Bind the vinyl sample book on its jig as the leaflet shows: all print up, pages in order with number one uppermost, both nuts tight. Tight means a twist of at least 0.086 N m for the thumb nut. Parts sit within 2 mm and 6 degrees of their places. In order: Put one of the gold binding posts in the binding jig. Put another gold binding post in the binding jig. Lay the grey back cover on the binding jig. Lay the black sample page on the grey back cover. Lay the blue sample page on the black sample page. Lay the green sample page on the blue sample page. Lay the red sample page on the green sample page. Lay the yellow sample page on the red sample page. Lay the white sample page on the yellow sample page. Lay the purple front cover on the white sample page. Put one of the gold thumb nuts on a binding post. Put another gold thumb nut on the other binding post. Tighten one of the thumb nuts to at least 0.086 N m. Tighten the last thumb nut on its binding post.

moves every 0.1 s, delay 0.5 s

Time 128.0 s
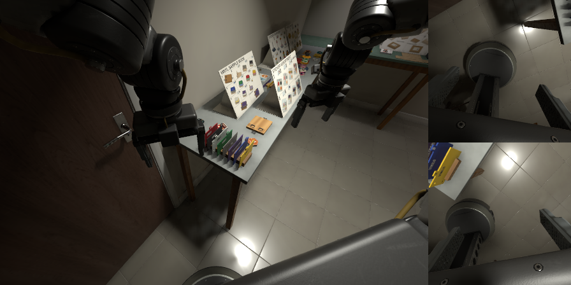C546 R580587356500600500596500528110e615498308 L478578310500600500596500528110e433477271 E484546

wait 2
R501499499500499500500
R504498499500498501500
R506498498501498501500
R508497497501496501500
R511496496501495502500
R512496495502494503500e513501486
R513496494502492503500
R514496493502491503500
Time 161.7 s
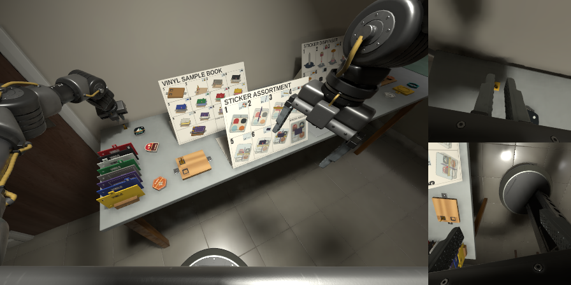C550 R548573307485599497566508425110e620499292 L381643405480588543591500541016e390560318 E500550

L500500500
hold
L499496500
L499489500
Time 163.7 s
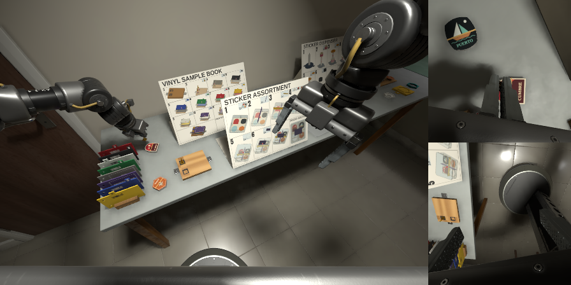C550 R548574307485599497566508425110e620500293 L422640375508593535597501475005e377551310 E500550

L544500466502520497500e510502508
L545500466502521497500e512503508
L543501467502521497500
L539501470503520496500
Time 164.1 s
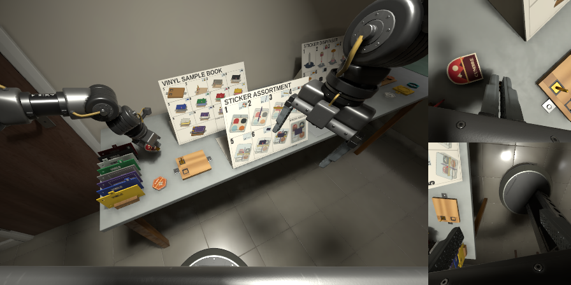C550 R548573307485599497566508425110e620499293 L444639358522593529582499443005e379550311 E500550

L530504477504518496500
L516510488503514497500
L506511495502509498500
hold
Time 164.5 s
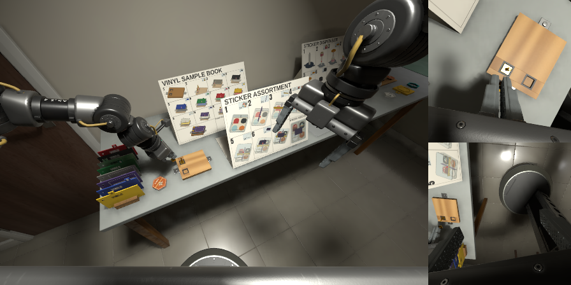C550 R548573307485599497566508425110e620499292 L463639343534591523560498420005e384551315 E500550

hold
hold
L501500500
L500502500
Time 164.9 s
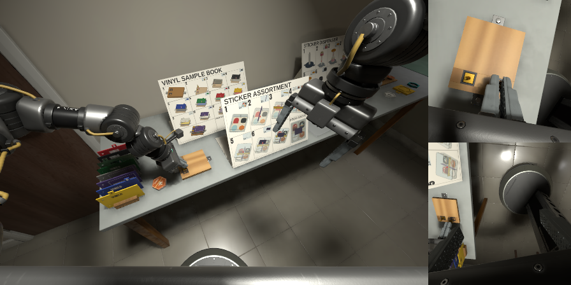C550 R548573307485599497566508425110e620499292 L472642337542589519542500409005e386557316 E500550

L500505500
L499506500500501500500
L499505500
L500505500
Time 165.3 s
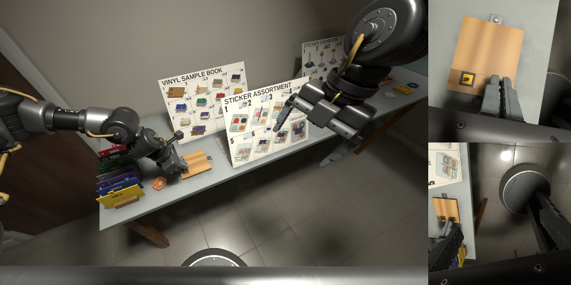C550 R548573307485599497566508425110e620499292 L472643337542588519541500409005e385557315 E500550

L500505499
L500504499
L500504500500500500517
hold
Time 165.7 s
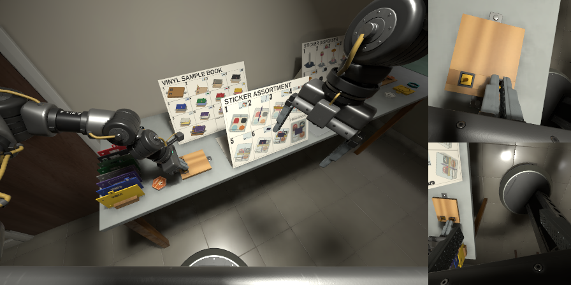C550 R548573307485599497566508425110e620499292 L472645337543588519540500409005e386558315 E500550

hold
hold
hold
hold
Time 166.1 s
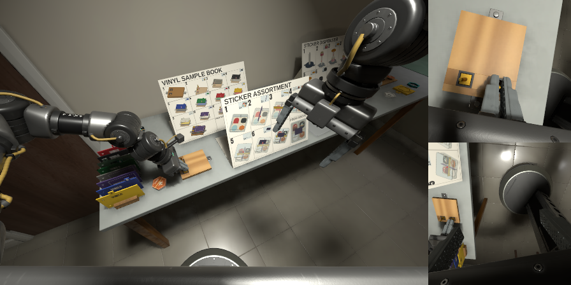C550 R548573307485599497566508425110e620499292 L472646337542588519540500409005e386560315 E500550

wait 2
L500493500
L500485500500500500492e499485501
L499473502
L497463505500501500500
L493460512500506501500
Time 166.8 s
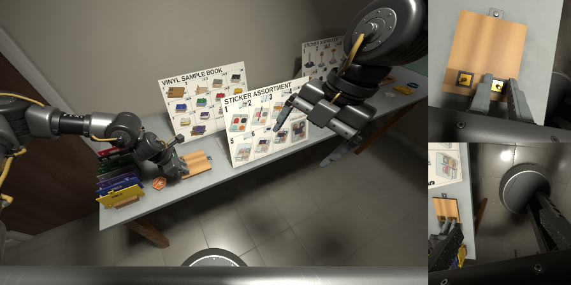C550 R548573307485599497566508425110e620499292 L472647337542589519540500409022e386560315 E500550

L489461521499512502500
L487466525499518503500
L487470524499523503500e506472500
L491479517499521502500
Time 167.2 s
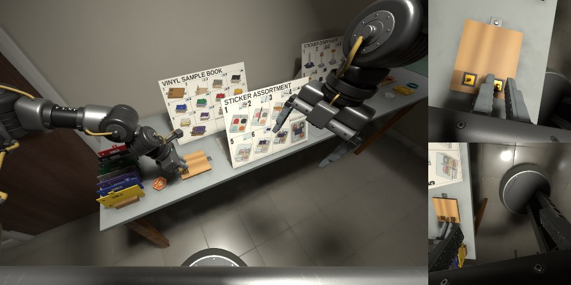C550 R548573307485599497566508425110e620499292 L471636338543588519540500408014e385552315 E500550

L495486511500515501500
L498493504500508501500
L499498501
hold
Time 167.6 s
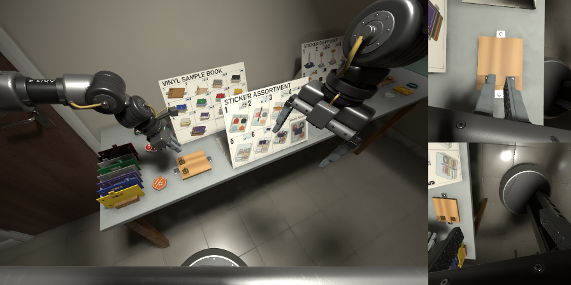C550 R548573307485599497566508425110e620499292 L466621347543590507515500401014e385540314 E500550

hold
B500500501
B501500509
B501500523
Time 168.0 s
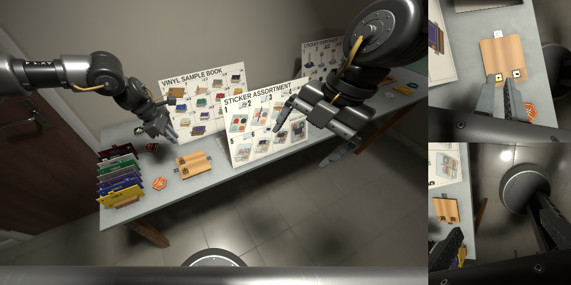C550 R548573307485599497566508425110e620499292 L465617350542591500500500400014e387536314 E500550

L498500500 B502500539
B503500552
R496500501 L497500500 B504500562
L498500500 B504500568
B504500567
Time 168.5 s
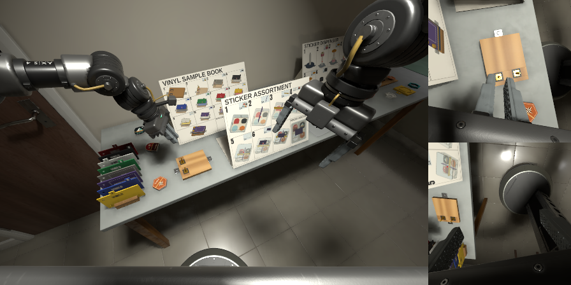C550 R548573307484599497566508425110e618499294 L464617350542591500501500400014e385536313 E500550

B503500564
B503500557
B503500546
R501499499 B502500531
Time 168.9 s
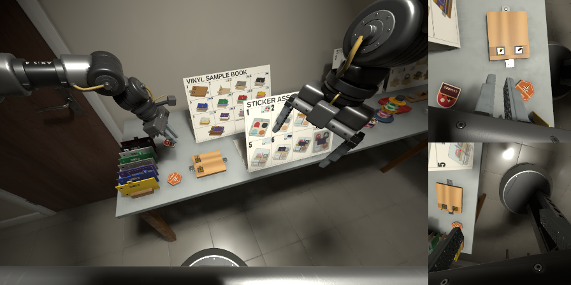C550 R547573307485599497566508425110e617499296 L464617350542591500501500400014e384536311 E500550

L502500500 B501500516
R503500499 L503499500
L503499499
hold
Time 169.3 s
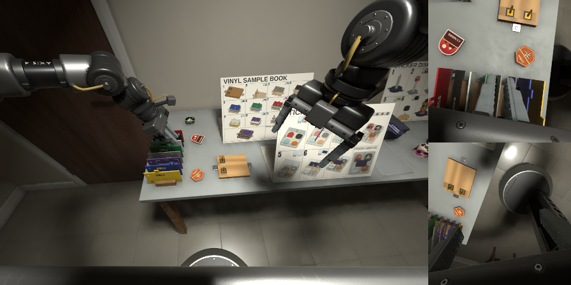C550 R547573307485599497566508425110e619499295 L464617350542591500501500400014e385536313 E500550

hold
hold
R496506503500503499489 L499504500
R494513507499507498500 L499509500
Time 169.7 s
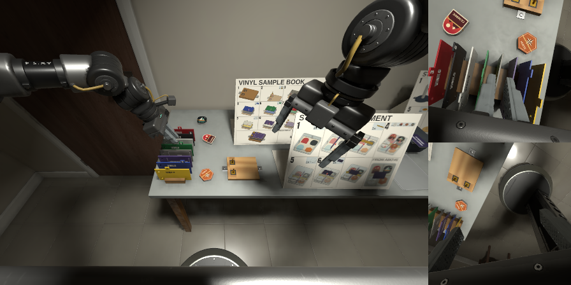C550 R548573307485599497566508425110e620499292 L464617350542591500501500400014e387536314 E500550

R489523514499510498500 L499515501
R483532520499512497500 L499519501
R479538524499513497500 L499517501
R478541525499513497500 L499512500
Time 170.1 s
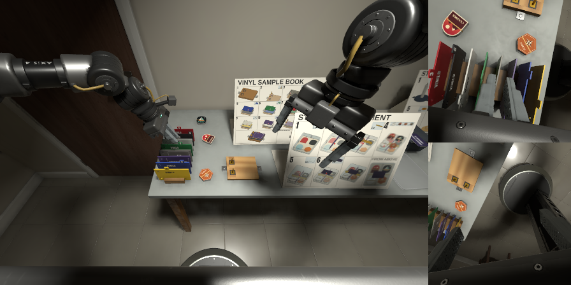C550 R548573307485599497566508425110e620499292 L464617350542591500501500400014e387536314 E500550

R479542524500513497500e466522531
R479541524500513497500e466522527
R478542524500513498500e466526526
R478542524501513498500 L500500500
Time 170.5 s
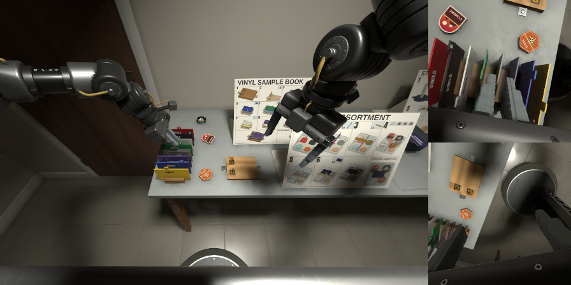C550 R542585314488599498553504415099e608505306 L464624350542591500501500400014e387541315 E500550

R478542525501514497500
R478542525501514497500
R480539524501513498500
R482535521501513498500
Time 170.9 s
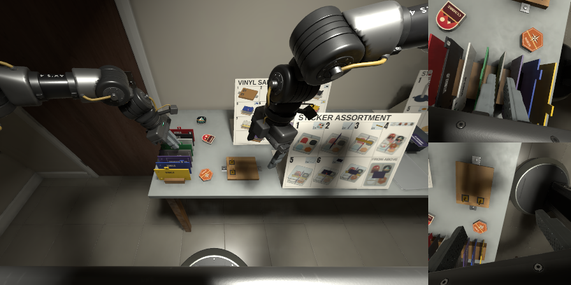C550 R532603325493600498535500406099e593516318 L464626350542591500501500400014e387542316 E500550

R487525515501511498500
R491517510501508498500
R495508506
hold
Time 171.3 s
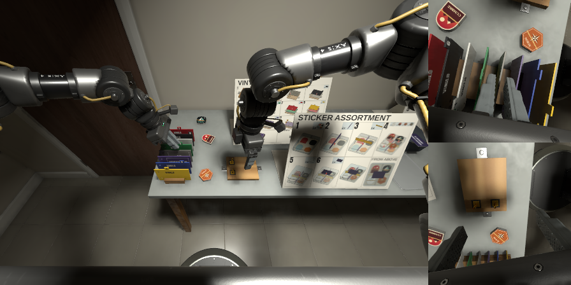C550 R523622335497600499515499401099e578529326 L464627350542591500501500400014e387542315 E500550

hold
hold
L500506499
L501513498
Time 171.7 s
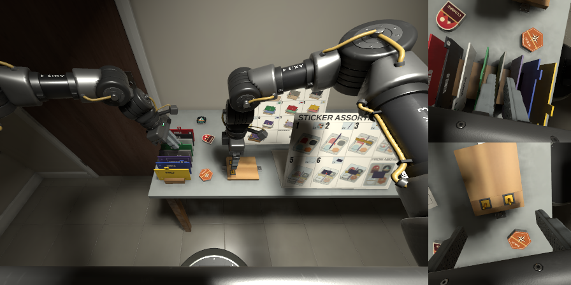C550 R517632341500600499501499400099e571536329 L464627350542591500501500400014e387542316 E500550

L501517498
L501516499
L500515499
L500512500500500500486
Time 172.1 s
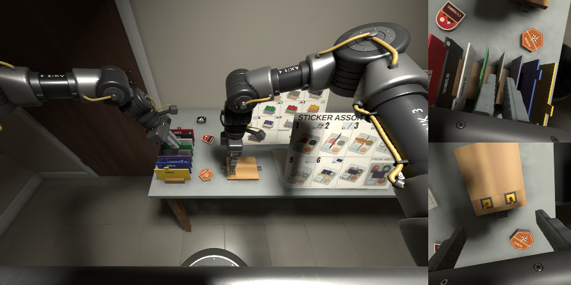C550 R517632342500600500501500400099e571536329 L464627350542591500501500400014e387543316 E500550

L500507500
hold
hold
hold
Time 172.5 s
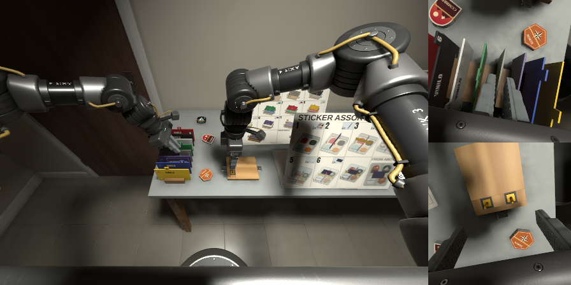C550 R517632341500600500501500400099e571536329 L464634350542591500501500400014e388548316 E500550

R500497500503499502500 L500496499
R499493501506497504500 L500491499
R497488501509495505500 L501484500e500487499
R493484500511494505500 L501477500
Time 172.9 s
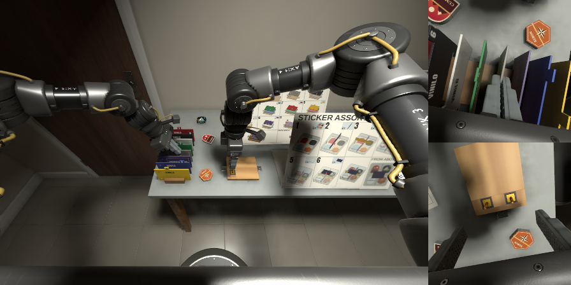C550 R517632342500600500501500400099e571536329 L464636350542591500501500400002e388549317 E500550

R486481497512493506500 L500470500
R481480495512493506500 L500466499499499500500
R477479494512493505500 L503463500496497498500
R475478493512493505500e488482496 L509464501492494497500
R476478493512493505500 L519470503486491496500
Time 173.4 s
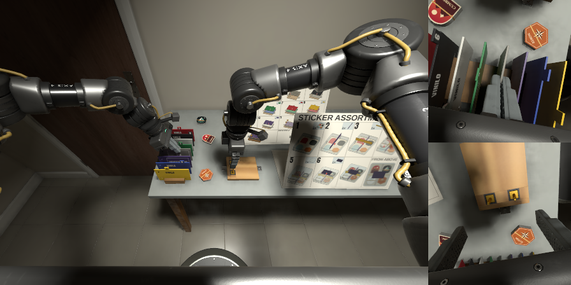C550 R516628342494599510506510401099e575533327 L464631350542591500501500400002e387544316 E500550

R476477493513493505500 L528476504483488495500e520494510
R476476494513494505500 L535485506482487495500
R476477494513494504500 L538492507481488495500
R475479495513494503500 L538495507480488496500
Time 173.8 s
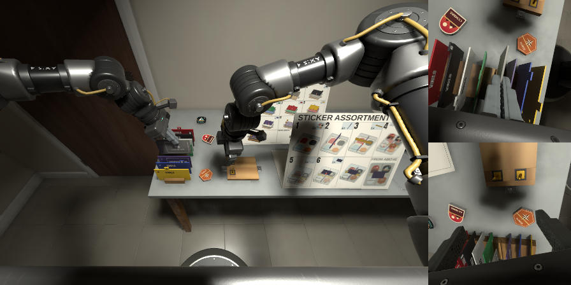C550 R508619340484595527515529406099e573526326 L465616350544590498504496400002e387536315 E500550

R476483497513494503500 L535496507480488497500
R480492503514494503500 L531496505480489498500
R486501508513495503500 L526497504481490499500
R492504509511496503500 L519497503484492499500
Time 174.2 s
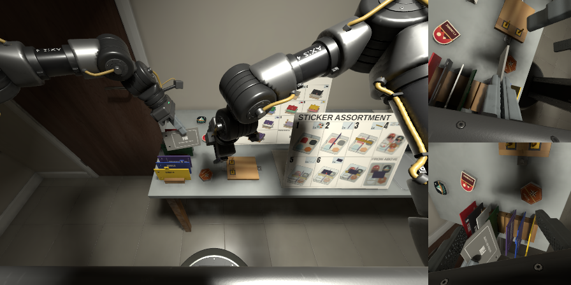C550 R498610337475588541521546414099e567520325 L476607351550585486519474405002e394535319 E500550

R495504507509497502500 L512498501488494499500
R498502503505498501500 L506499500493496500500
R499500500
hold
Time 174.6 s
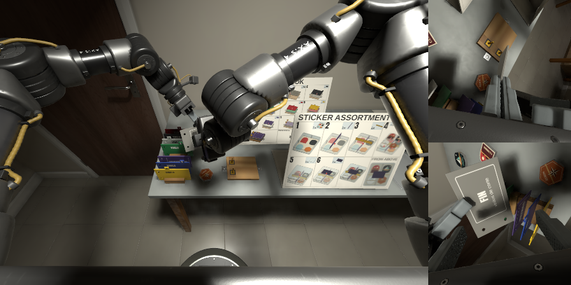C550 R487603337465575556526565429099e555518323 L493605355559575469533443425002e413542326 E500550

hold
R499505504
R497510508
R496510509
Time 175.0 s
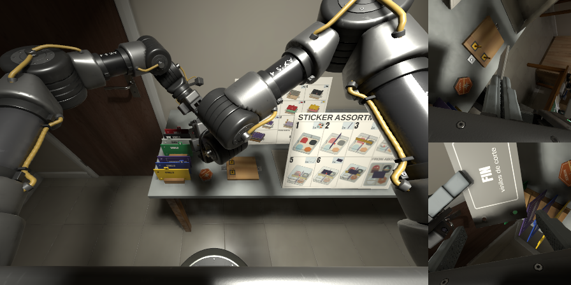C550 R485605339461568562527573437099e554521324 L497604355562569462539432438002e417544327 E500550

R497509508
R498505505501500500500
hold
hold
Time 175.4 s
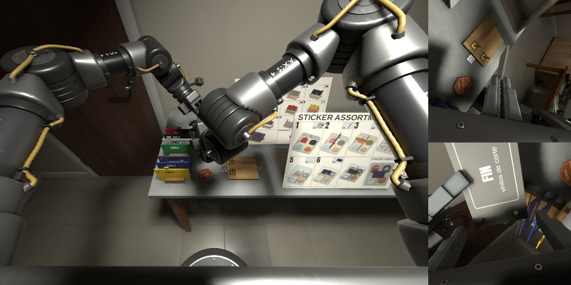C550 R485606340461568562527573437099e554523325 L497604355562569463539432438002e417544328 E500550

R500500499500500500460
R500500500500500500460
R500500500500500500460
R500500500500500500460
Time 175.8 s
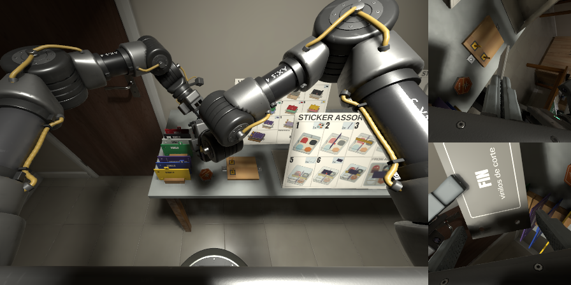C550 R484609343461567563527573438099e554527326 L497604355562569463539432438002e417544327 E500550

R500500499500500500490
R500500499500500500490
R500500500500499500490
R500500500
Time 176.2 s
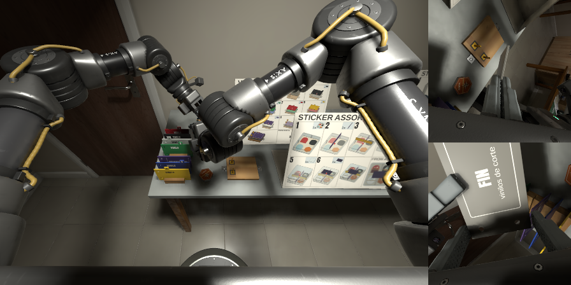C550 R484609343461567563527574438085e554527326 L497604355562569463539432438002e417544327 E500550

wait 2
L500500499500501500500
hold
R500500500500500500500
hold
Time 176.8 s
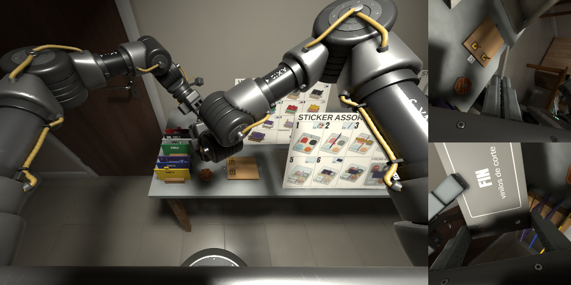C550 R484609343461567563527574438085e555527326 L497604355562569463539432438002e416544327 E500550

hold
L500499500500500500512
hold
hold
hold
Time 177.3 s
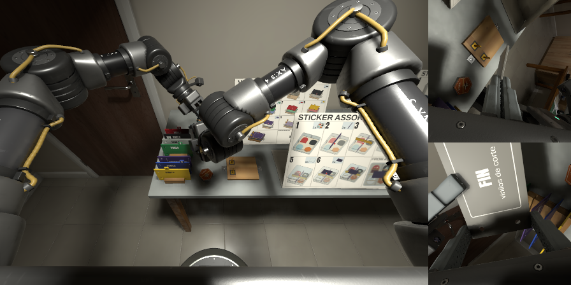C550 R484609343461567563527574438085e554527326 L497604355562569463538432438002e417544327 E500550

R501500499499500500500 L499499500
R503502499496501500500 L495495502
R507506499492503499500 L490490506
R512512499488504498500 L480489511
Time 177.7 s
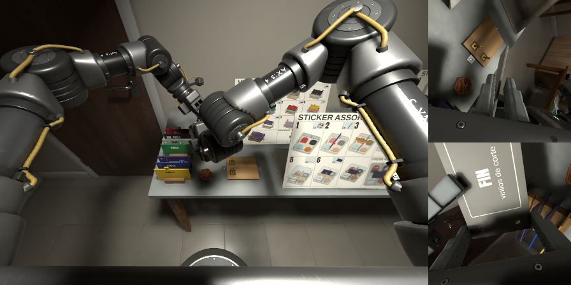C550 R484609343461567563527574438085e555527326 L497604355562569463538432438014e417544327 E500550

R518516499486506497500 L471493515501501500500
R524521499485507496500e517504502 L465510518508504500500
R527524499484506496500 L463529518516508501500
R529526499484507495500 L460538518525513502500
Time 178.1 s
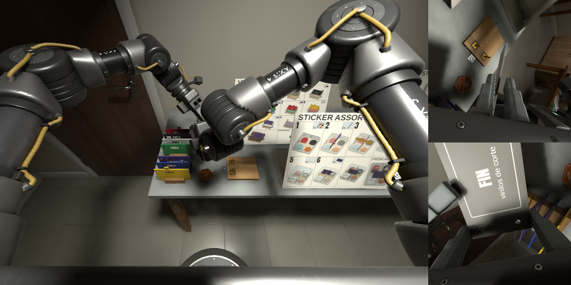C550 R485611343463571559526569433085e557527326 L495602356562569463538432438014e416542327 E500550

R530526500485507495500 L462539518531517503500e475498492
R531526499485507495500 L466540517532519505500
R531525499486508495500 L474537514531519506500
R531525499486508494500 L485530509526517507500
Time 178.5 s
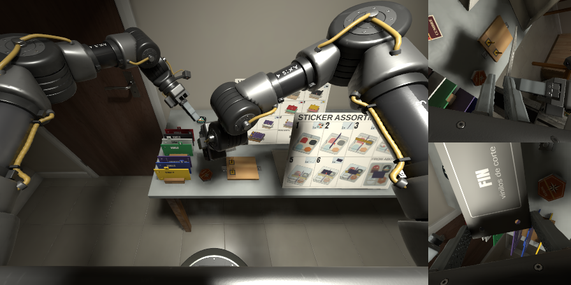C550 R495620343472585545522551417085e566530328 L480606364559574468534440427014e413540326 E500550

R528524499486508493500 L494521504518512506500
R524522498486508493500 L498510502510507504500
R517519498487508493500
R509514498490507494500 L500500500
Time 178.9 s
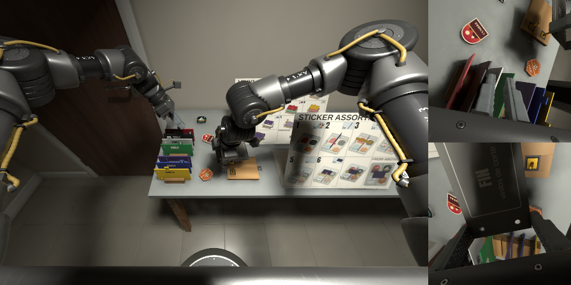C550 R508631342483595527515529406085e574537329 L466623371548587490512482402014e403540323 E500550

R504510498492505495500
R501505498
hold
hold
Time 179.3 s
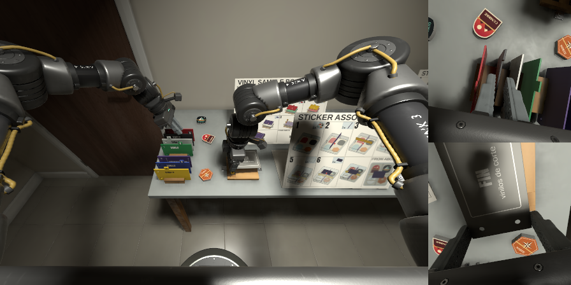C550 R518641342495600507505508400085e575542329 L464629372542591500500500400014e402540323 E500550

hold
hold
R500502501 L500502500
R501504501499500499500 L500504500
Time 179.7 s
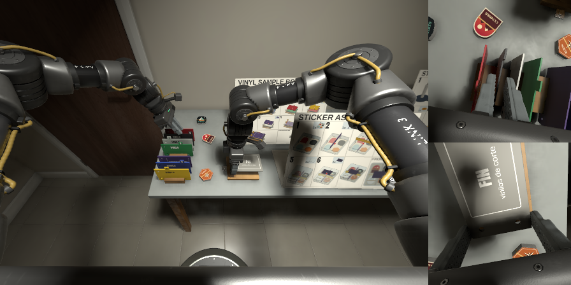C550 R520643341499600500501500400085e572545330 L464629372542591500500500400014e402540323 E500550

R501505500 L500505500
R500505500 L500505500
R500505500 L500505500
R500505500 L500505500
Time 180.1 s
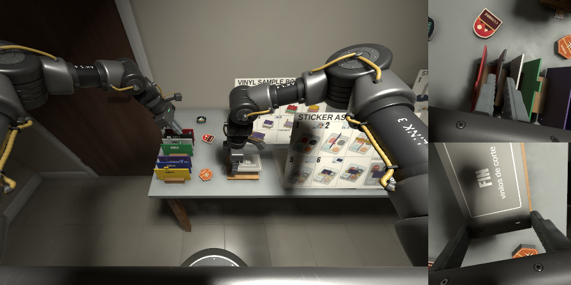C550 R520644341499600500501500400085e572545330 L464629372542591500501500400014e402540323 E500550

R500505500 L501505499
R500505499 L501505499
R500505499 L500505500
R500505500 L500505500
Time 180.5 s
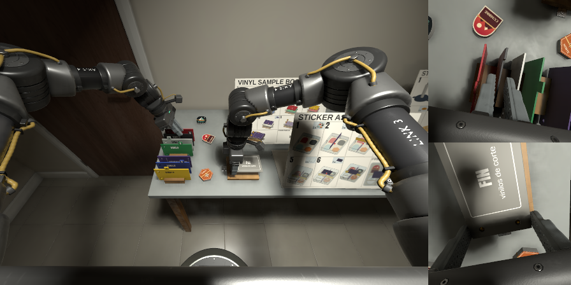C550 R520646341500600499501499400085e571546330 L464632372542591500500500400014e402542323 E500550

R500505500 L500505500
R500505500 L500504500500500500486
R500506500 L500503500
R500505500500500500515
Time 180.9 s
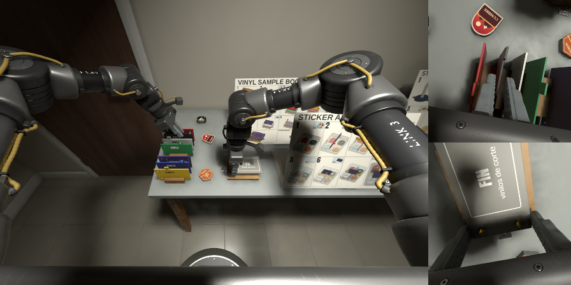C550 R520648341500600499501499400085e571548330 L464634372542591500500500400014e403544323 E500550

hold
hold
R500500499
hold
